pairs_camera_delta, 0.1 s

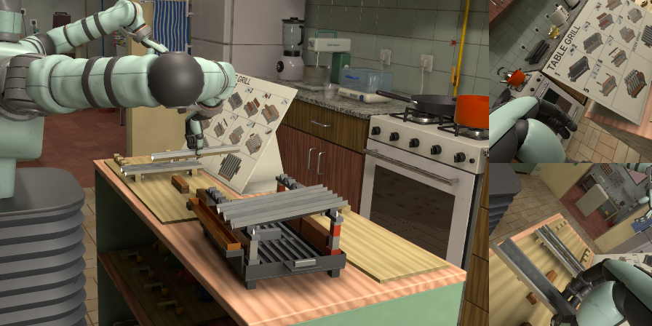R -113 -31 1339, 0 95 30, -41 -27 87, 16, tips 13 25 104, 18 53 105, 3 54 105. L -265 -276 1789, -4 96 26, -100 -4 -3, 40, tips 13 -13 104, 18 -65 105, 3 -66 105. Base. Camera 1340, 4 -96 -27

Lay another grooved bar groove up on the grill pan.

R: position x=+28 y=+6 z=-47 rotation rx=-0.4 ry=+0.6 rz=-0.2 grip=-15 thumb thumb_x=+1 thumb_y=+12 thumb_z=-3 index index_x=-1 index_y=-8 index_z=-2 middle middle_x=+0 middle_y=-4 middle_z=-2 | L: position x=+0 y=+0 z=+0 grip=+1 thumb thumb_x=+0 thumb_y=+0 thumb_z=+0 index index_x=+0 index_y=+0 index_z=+0 middle middle_x=+0 middle_y=+0 middle_z=+0
